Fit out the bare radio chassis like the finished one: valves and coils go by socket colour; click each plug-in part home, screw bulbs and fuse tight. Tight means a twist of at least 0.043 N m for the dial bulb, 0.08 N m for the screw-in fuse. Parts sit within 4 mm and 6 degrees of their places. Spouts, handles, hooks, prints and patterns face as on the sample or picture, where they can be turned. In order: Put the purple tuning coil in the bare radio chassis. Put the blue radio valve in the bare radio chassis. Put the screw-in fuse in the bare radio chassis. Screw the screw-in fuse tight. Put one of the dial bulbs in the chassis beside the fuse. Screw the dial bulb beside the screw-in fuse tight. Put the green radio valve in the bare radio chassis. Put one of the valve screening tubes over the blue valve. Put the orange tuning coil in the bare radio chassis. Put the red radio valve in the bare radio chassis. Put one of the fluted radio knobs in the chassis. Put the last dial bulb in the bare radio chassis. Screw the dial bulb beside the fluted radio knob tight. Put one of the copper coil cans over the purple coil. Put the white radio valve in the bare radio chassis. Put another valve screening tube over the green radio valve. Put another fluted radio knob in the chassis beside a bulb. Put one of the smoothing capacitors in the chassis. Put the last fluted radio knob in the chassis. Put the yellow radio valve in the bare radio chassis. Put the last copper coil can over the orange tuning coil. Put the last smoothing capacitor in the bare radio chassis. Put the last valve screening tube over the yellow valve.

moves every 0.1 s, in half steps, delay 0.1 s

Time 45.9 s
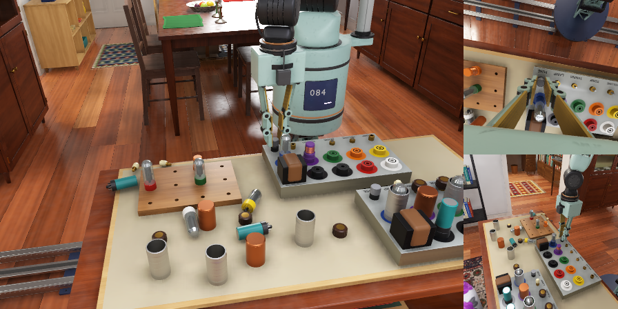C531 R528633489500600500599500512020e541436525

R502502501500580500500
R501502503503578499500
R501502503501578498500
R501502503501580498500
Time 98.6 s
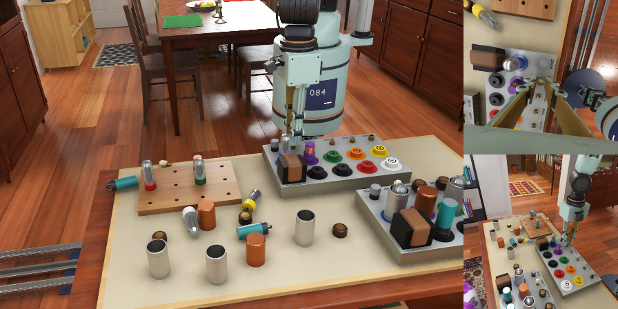C531 R540633492500600500476500597025e549435524

R500500500500420500500
R500500500500420500500
R500500500500420500500
R500500500500426500500
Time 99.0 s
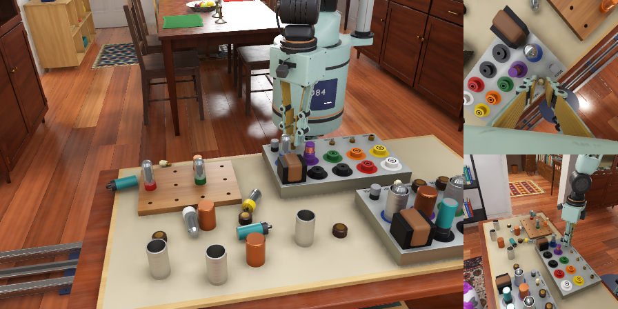C531 R541633491500600500424500565025e549435524

R500500500500454500500
hold
hold
hold
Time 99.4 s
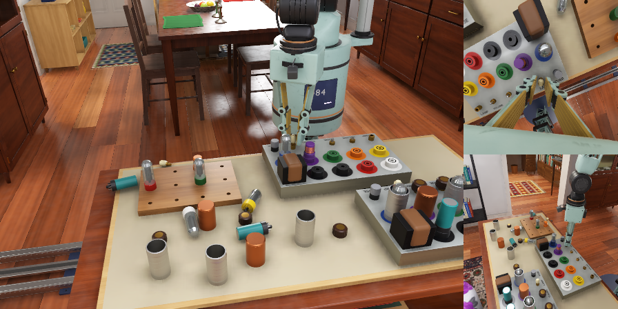C531 R540633491500600500409500541025e549435524

R500500500500500500485
hold
hold
hold
hold
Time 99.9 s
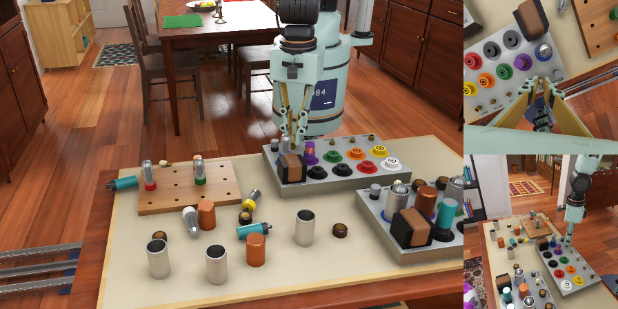C531 R540633492500600500409500541016e549435524

R500500500
R500500500500518500500
R500500500500552500500
R500500500500574500500
